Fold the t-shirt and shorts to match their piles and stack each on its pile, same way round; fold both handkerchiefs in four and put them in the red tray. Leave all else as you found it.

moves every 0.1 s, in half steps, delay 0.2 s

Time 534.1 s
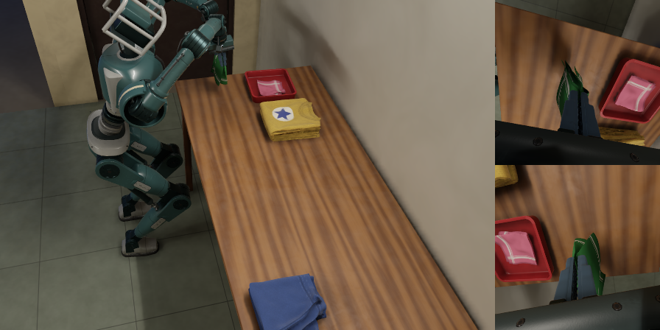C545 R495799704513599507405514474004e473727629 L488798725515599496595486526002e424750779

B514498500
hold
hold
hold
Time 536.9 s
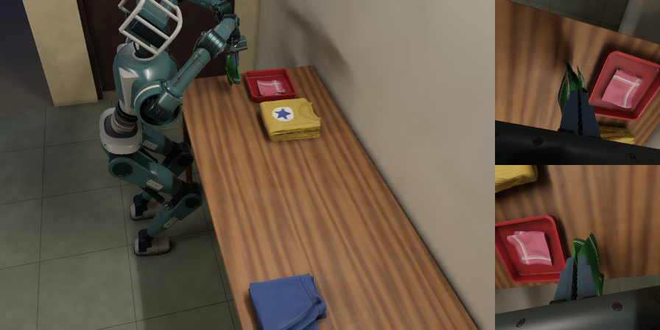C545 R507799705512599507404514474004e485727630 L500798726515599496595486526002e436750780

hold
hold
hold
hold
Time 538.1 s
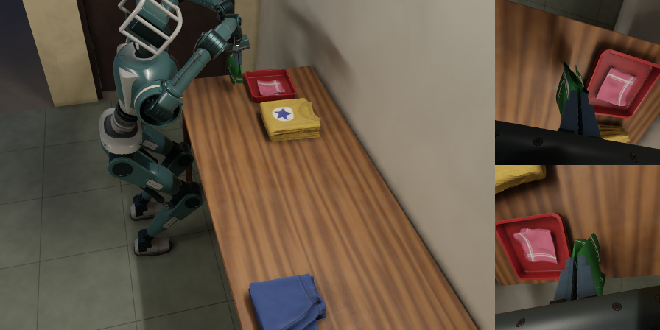C545 R512798706516598509405518473004e485728630 L505797728519598497595482526002e437750779

R568492518508496481500 L568494520506500481500
R568494518508496481500 L570496520506502483500
R568494518508496483500 L570496518506502483500
R568496518506496483500 L568498518506502481500e517498488
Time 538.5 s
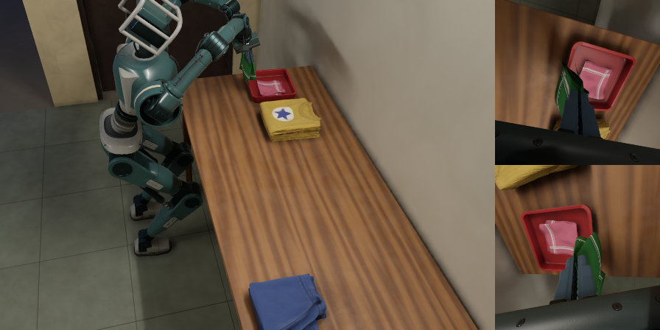C545 R528796710529595515410532472004e487731632 L521795732533595501592468524002e443750776

R566498517504498480500 L566500517504502480500
R564502517502500480500 L566504519502502480500
R564506517502502480500e516532520 L568510520502502480500
R564510517502504480500e522542519 L568514518502502480500
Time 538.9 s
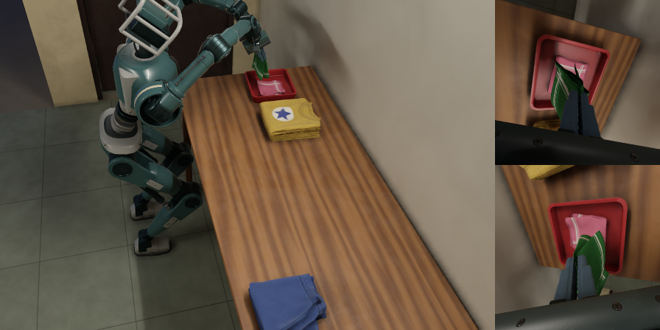C545 R541796713539590519414543471004e489735635 L534795735543590504588457522002e446750774

R564512517502504480500e524548519 L564518517500502480500
R561516517502502480500e522550519 L561520517500502480500
R555520516500500482500e518548518 L555524516500502480500
R547522513498500484500e512546519 L549530513500500482500
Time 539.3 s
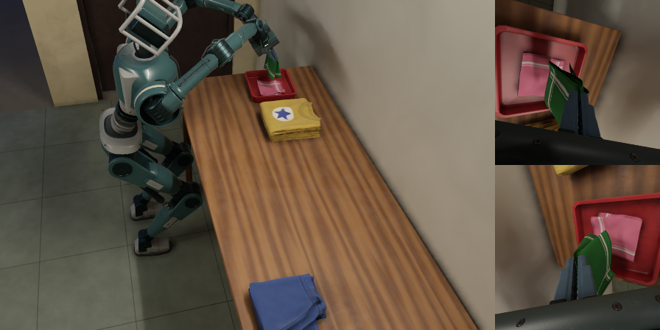C545 R554798717551584519421555473004e493743639 L548798738555583503581445520002e451754773

R539526512498500486500e510544519 L541534513498500486500
R531528510497500488500e508542517 L531534510495500489500
R521522506497500492500 L519526506497498492500
R514514504499500494500 L511518505499498494500
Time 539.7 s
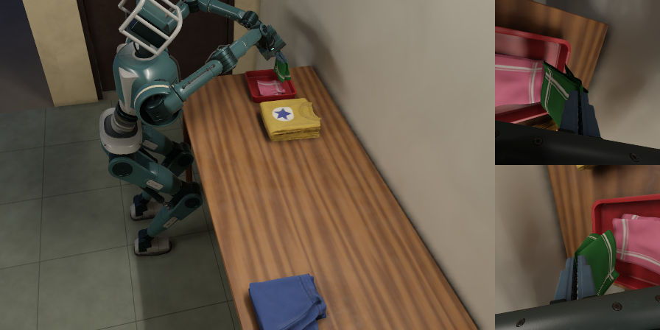C545 R565802720561577518427563473004e496753644 L558804741565576503574436520002e454759773

R506506501 L506508503
R502502500
R500500500
hold
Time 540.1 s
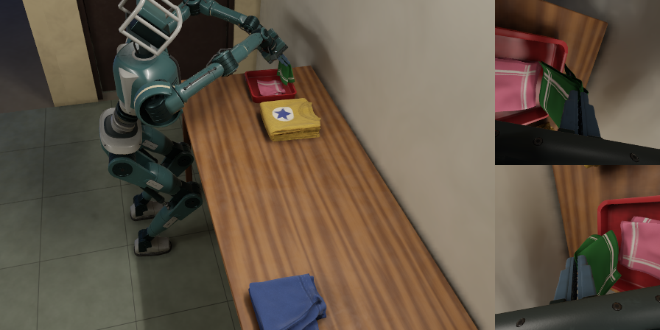C545 R568806721564575518430566472004e497758646 L562808742568573502571433521002e455761773

hold
hold
hold
hold
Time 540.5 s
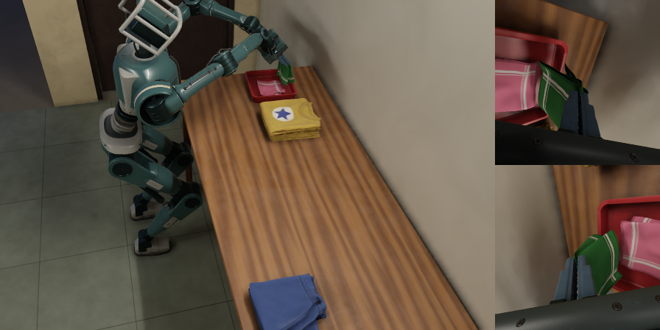C545 R568806721564575518431566472004e497758646 L562808742568573502571433521002e455762773

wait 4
R500504500500504500500 L504506502500504500500
R500510500498508500500 L508512503498508500500
R498516500498514500500e496524518 L510518503498514500500
R496520500498516500500e496528520 L508520503498516498500
R492522497496514500500e494522515 L502524502498512498500
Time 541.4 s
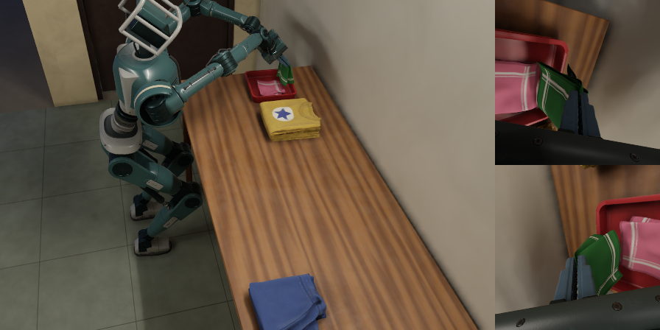C545 R568807721565575515430566474004e496759647 L563810743568573498572433519002e455763773

R492522497e499514508 L496524500498508500500
R489520495498504500500e504504496 L491522495498504500500
R487520494498502500500e507502491 L485520494498500500500
R484518496498500500500 L482520496498498500500
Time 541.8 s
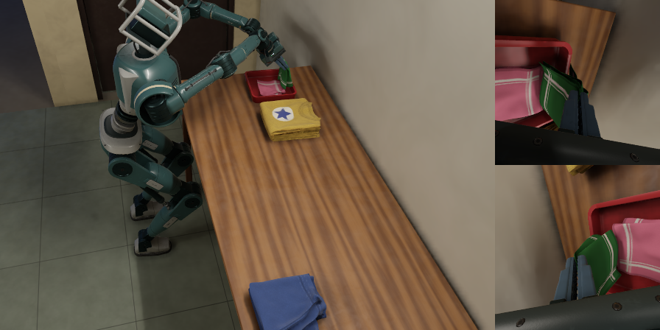C545 R566812720566575508428566479004e495763650 L563814743568573491573433514002e455766774

R484518496498498500500 L482520496
R484518496 L480518496500498500500
R483516494500496500500 L478516496
R481516494 L478516496500496500500
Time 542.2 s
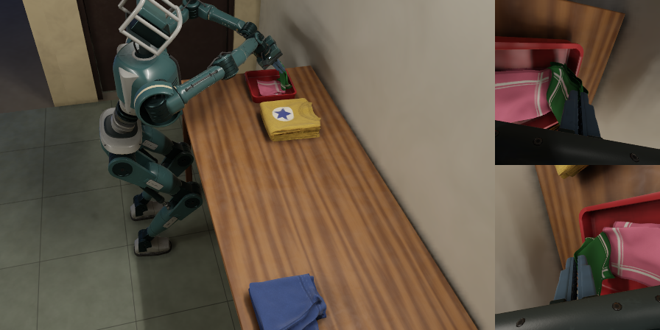C545 R563816719566575507428566478004e497763648 L559819742568572491573433515002e453768776

R481514494500498500500e510498483 L481514494
R484512496e510506485 L482512496
R488508497e508506487 L486508496500498500500
R494504497
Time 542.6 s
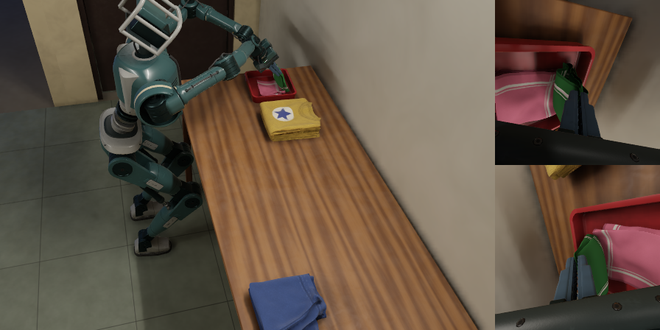C545 R559819718566575509429566476004e499762645 L555822741568572492572433517002e451768778

hold
hold
hold
hold
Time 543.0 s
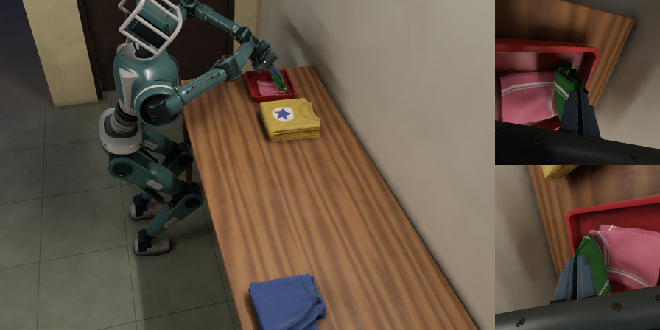C545 R558820718566575509429566476004e500763643 L553822740568573493572433518002e450768779

hold
R498500500500498500500 L498500500
R496504500 L496504500
R492508497 L492508499
R488512497 L486512496500498500500
R485514494500498500500 L480514496
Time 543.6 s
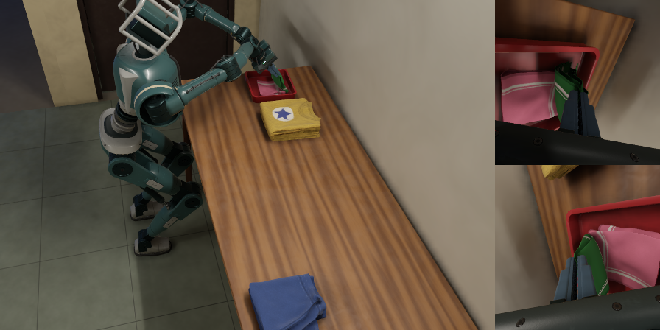C545 R557820718566575510429566476004e500762643 L553822740569572493572433518002e449769779

R483516494 L478516496500498500500e491500505
R482518496500498500500e509508489 L480518496500498500500e491500505
R482518496500498500500e511512487 L480516496500496500500e492502503
R483518494500496500500e511512487 L480516496
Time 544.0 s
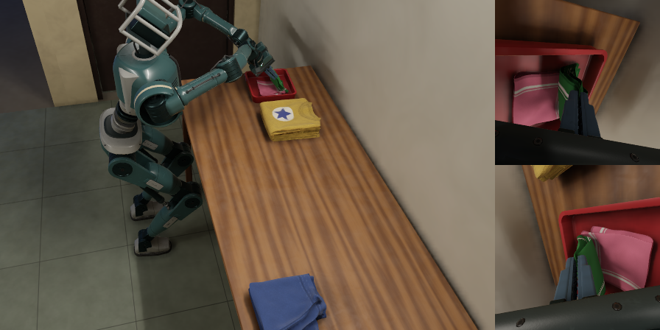C545 R554823717566575510429566475004e501762641 L549825739569573494572433519002e448769780

R480518496498496500500e514526485 L480516496500498500500
R480516496e516536484 L479516494500498500500
R481518494500498500500e518542484 L479518494500496500500
R483516494500498500500e514538483 L481516494e491522509
